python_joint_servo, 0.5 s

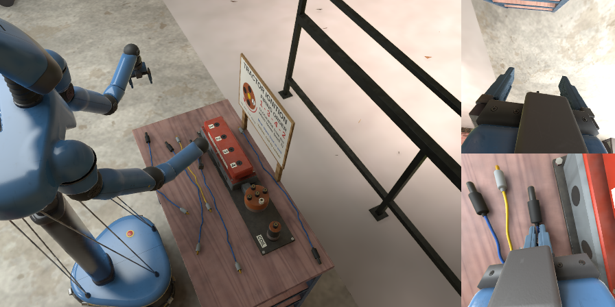R joints -29 34 44 28 -63 -67, 555 153 819, 3 49 -87, 100 -7 0, 8. L joints 49 31 78 0 -105 -146, 436 628 951, 4 5 -100, -99 12 -4, 94. Torso joints 735. Base. Camera 226 -909 2319, 26 53 -81, 90 -43 1
right.servo_j([-0.505, 0.589, 0.763, 0.485, -1.105, -1.162])
right.gripper.move(0.008)
left.servo_j([0.856, 0.534, 1.368, -0.003, -1.834, -2.548])
left.gripper.move(0.094)
torso.move(0.735)
base.move(0.000, 0.000, 0.000)

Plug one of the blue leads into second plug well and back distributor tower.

right.servo_j([-0.511, 0.555, 0.900, 0.416, -1.207, -1.093])
right.gripper.move(0.048)
left.servo_j([0.658, 0.315, 1.651, -0.127, -1.775, -2.393])
left.gripper.move(0.054)
